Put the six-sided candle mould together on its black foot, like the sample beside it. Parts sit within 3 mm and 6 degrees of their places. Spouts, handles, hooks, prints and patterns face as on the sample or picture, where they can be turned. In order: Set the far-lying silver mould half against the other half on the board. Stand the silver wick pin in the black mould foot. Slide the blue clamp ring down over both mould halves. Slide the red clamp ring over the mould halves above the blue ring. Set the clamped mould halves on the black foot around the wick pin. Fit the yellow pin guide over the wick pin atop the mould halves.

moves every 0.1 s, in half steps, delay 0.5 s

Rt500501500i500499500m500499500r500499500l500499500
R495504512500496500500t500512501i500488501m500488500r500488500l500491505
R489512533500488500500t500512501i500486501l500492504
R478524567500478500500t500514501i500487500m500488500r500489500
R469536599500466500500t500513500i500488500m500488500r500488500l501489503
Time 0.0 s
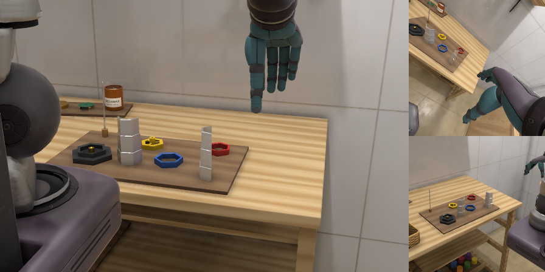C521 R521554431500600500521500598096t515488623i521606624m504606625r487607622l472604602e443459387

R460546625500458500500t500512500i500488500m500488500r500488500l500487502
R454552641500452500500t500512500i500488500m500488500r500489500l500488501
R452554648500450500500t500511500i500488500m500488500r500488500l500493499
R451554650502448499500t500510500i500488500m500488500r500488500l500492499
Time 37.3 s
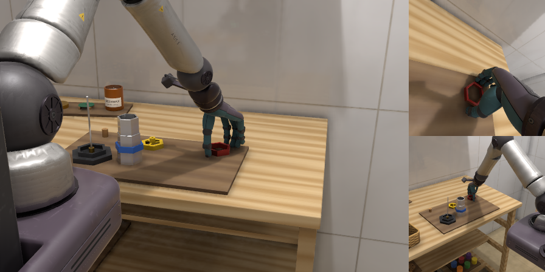C521 R508614527500600500561500579068t515505624i521588625m504589625r487588622l473586610e458496456

Rt500499500i499500500m500499500r500495500
Rt501514498i500493499m500497499r500496500
Rt502530494i500486498m500494499l500501500
Rt504541488i500479496m501490498l500499500
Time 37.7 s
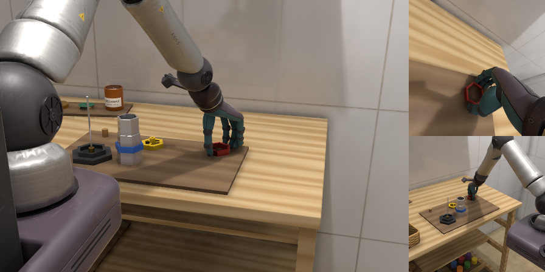C521 R508614527500600500561500579054t515512624i521581625m504582625r487582621l474582611e458496456

Rt503538489m501489498
R498486499t503538488i499476495m500486497r500497500l500499500
R495464497500498500500l500498501
R479434494500492500500t504538488r500498500
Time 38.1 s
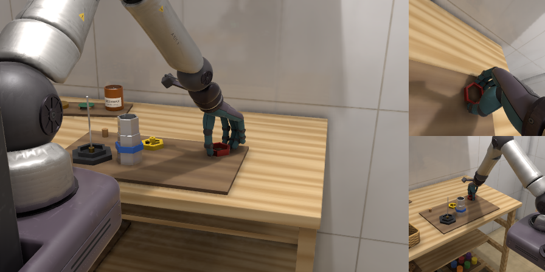C521 R508614527500600500561500579051t515513624i521579625m504580625r487576621l472590609e458496456

R454410485500482500500
R427396478500472500500l500501500
R408390471500466500500
R394396467500462500500e470416413
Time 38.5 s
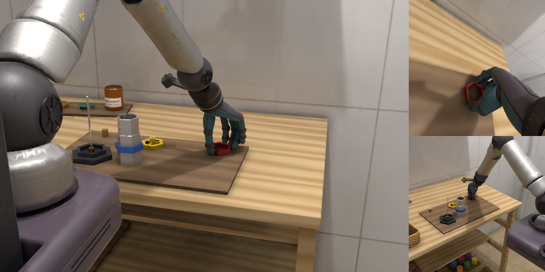C521 R508614527500600500561500579048t515517624i522580625m504580625r488575621l473588609e458496456

R381408464500462500500e468426412
R370426461501460502500e467436416
R360444458501462502500e468446422
R358458457501462502500e471456429
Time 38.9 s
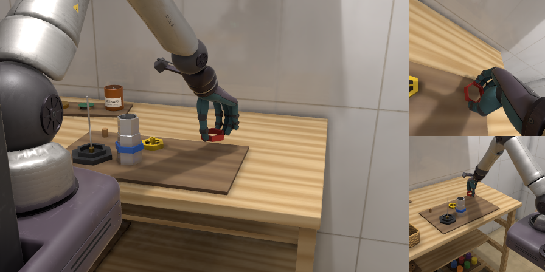C521 R503602525500600500555500584048t515517624i521579625m504580625r488573621l472587610e455487449

R360466458500464500500e471462438
R378480463498468501500
R408498471498476501500
R442510480
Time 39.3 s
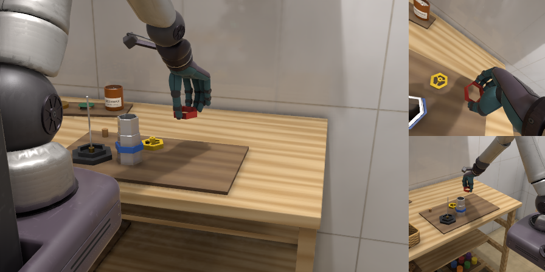C521 R485587520500600500537500593048t515517624i521579625m504580625r488573621l472587610e450475435

R469512488500492500500
hold
hold
hold
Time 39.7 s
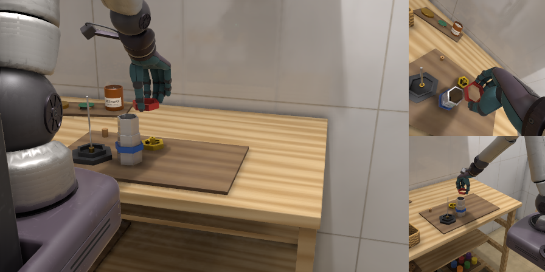C521 R463582514500600501518499598048t515517624i521579625m504580625r488573621l472587610e445468425

hold
hold
hold
R501502498501502502500
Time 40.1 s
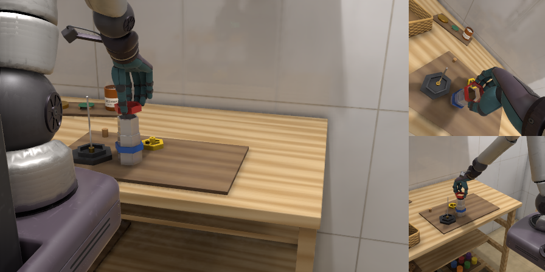C521 R456583512500600500512500599048t515517624i521579625m503580625r488573621l472587610e445468424

R503506495
R503514495
R503522495500502500500
R501532498
R501542498
R499546498
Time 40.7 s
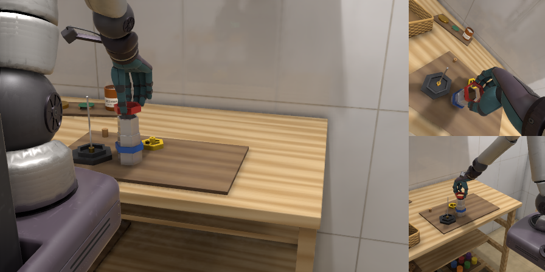C521 R456583512500600500512500599048t515517624i521579625m504580625r488573621l472587610e445468424

R501552496
R501554498
R501550498
R501548496
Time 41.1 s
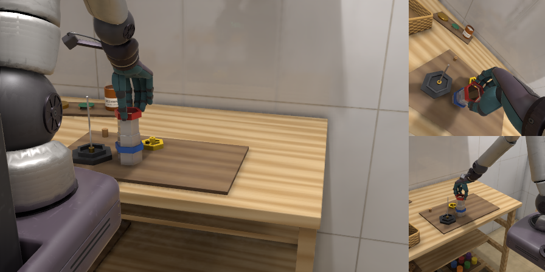C521 R456587511500600500513500599048t515517624i521579625m504580625r488573621l472587610e447469426

R501546496
R499538496
hold
hold
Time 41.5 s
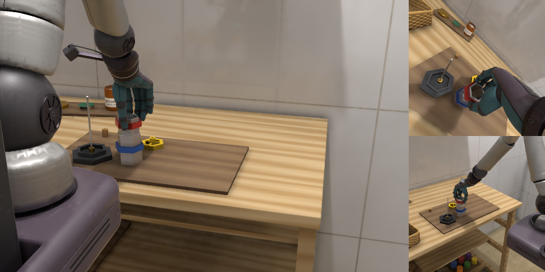C521 R456593512500600501513499599048t515517624i521579625m504580625r488573621l472587610e450471430

hold
hold
hold
hold
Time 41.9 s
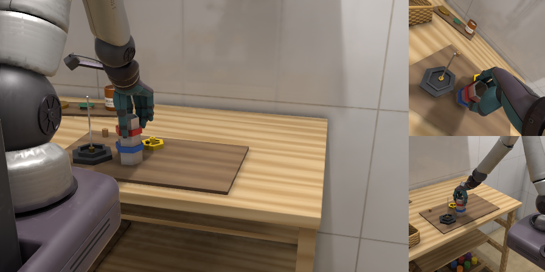C521 R456597512500600501513499599048t515517624i521579625m503580625r488573621l472587610e453473433

R501510496t502521496i500488499m500494499
R501500496t500499500i500499500m500499500l500501500
R501498496t500498500i500502500m500502500r500502500l500502499
R501496496t500496500i500504500m500504500r500505500l500504499
R501486498t500492500i500506500m500506500r500511500l500506498
R500476500500498500500t500494500i500506500m500506500l500503499
R501470502t500497500i500501500m501500500l500499500
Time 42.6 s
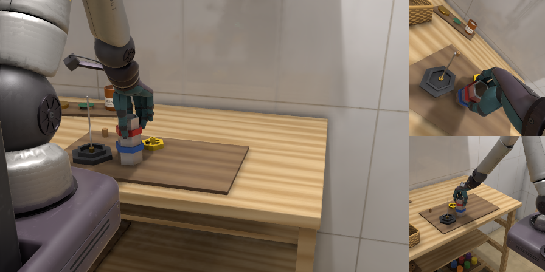C521 R456597512500600501513499599049t515516624i521579625m503580625r488573621l472587610e453474433

R501470502t500501500i500498500r500502500l500495501
R501478502l500497501
Rl500496501
Rl500498500
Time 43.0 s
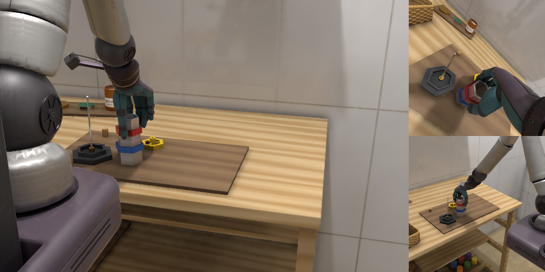C521 R456596512500600500513500599061t515510624i521585625m503585625r487581622l472592608e452473432

hold
hold
hold
hold
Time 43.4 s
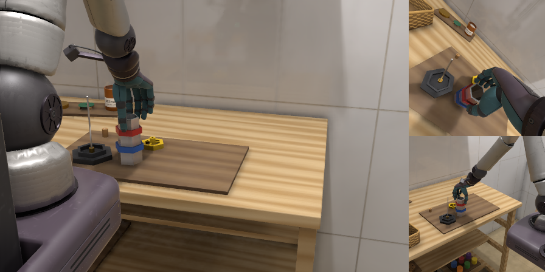C521 R456592512500600500512500599060t515509624i521584625m504584625r487584621l472589609e450471430

Rt500512500i500488500m500488500r500488500l500487500
hold
Rt500511500i500489500m500489500r500489500l500490500
Rt501503500i500499500m500501500r500497500
Rt501515497i499494498m500499499r500499500
Rt503529492i499487497m500495498
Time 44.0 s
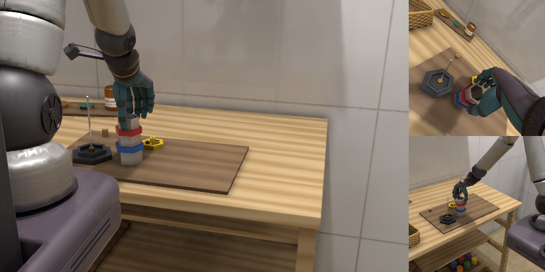C521 R456592512500600500512500599060t515509624i521584625m504584625r487584621l472587609e450471430

Rt504536487i499481495m500491497
Rt503533488m500490497
Rt503535487i499476493m500486496r500496500l500496500
hold
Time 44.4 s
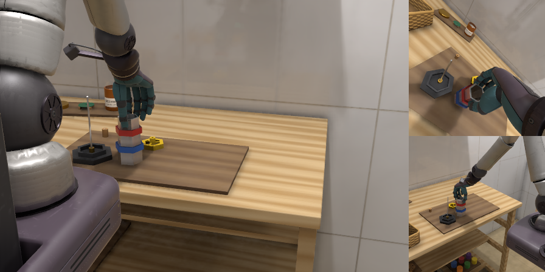C521 R456592512500600500512500599041t515518625i521574626m504574625r487571622l472573609e450471430

Rt503533489i500476494m500486497
Rt503530490i500478495m501488497
Rt502528491i500481495m501489497
Rt502524493i500484496m500490497
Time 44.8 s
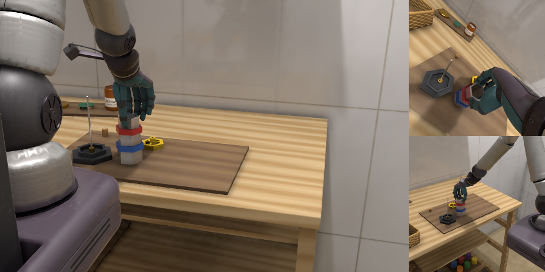C521 R456592512500600500512500599037t515523624i521575625m504575625r487571622l472573609e450471430

R501486498t501520495i500486497m500491498
R499462498t501518495i500487497m500492498
R496426499t501518496
R490394501500504500500t501517496i499488498m500493498
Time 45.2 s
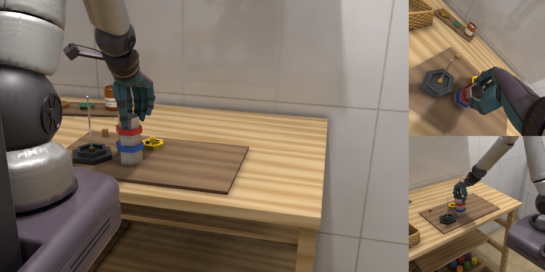C521 R456592512500600500512500599037t515522624i521574625m504574625r487568622l472569609e450471430

R478368502500506500500t501522495i499486497m500492498
R468352505500510500500t502525494i499485497m500492498
R459346508500512500500t502527492i499483496m500490497r500499500l500499500
R448344509500514500500
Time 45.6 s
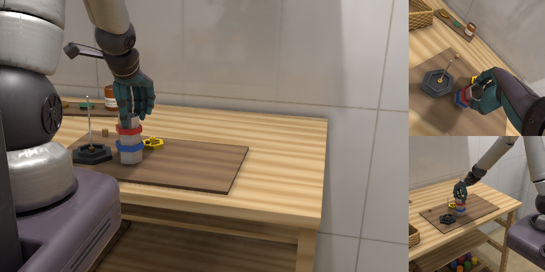C521 R456591512500600500512500599038t515521624i521574625m504574625r487568622l472569609e449470429

R429364513500514500500t502525493i500483496r500499500
R403398518501514502500
R399460519500514500500t502524494i500484497m501490498
R422532517t502523494
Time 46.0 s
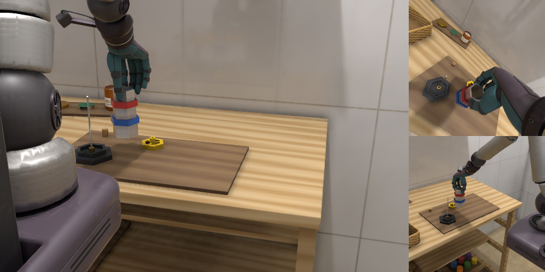C521 R453573513500600500514500599038t514521624i521573625m504574625r487567622l472569609e437465418

R453586510t502522494i499485497m500491498
R480608502t501521495i499486497
R495600497t501519496i500488498m500492498
R501576496t501517497
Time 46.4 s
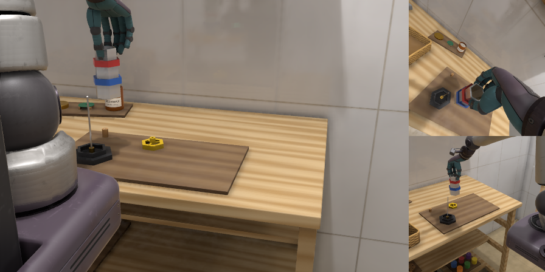C521 R443552515499600500521500598037t514521624i521573625m504574625r488566622l472568609e429463408

R501562496t501517497m500493498
R501562498t501503500i499497500m500496500r500504500l500504500
R501570498t501504499i499497499m500496499
R501574498t501506499i499496499m500495499
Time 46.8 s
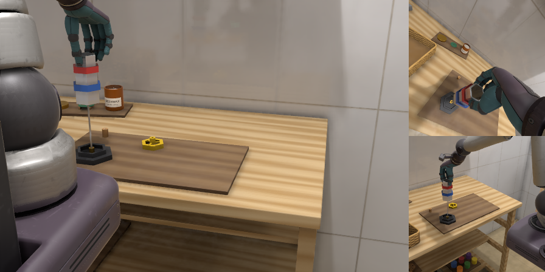C521 R432560518500600500525500597038t514521624i521573626m504574626r488566622l472568609e422466413

R503560497t501508499i500495499
R501536498t501509499i500495499m500495499
R503516497t501510499m500495499
Rt500511499i500494499m500494499
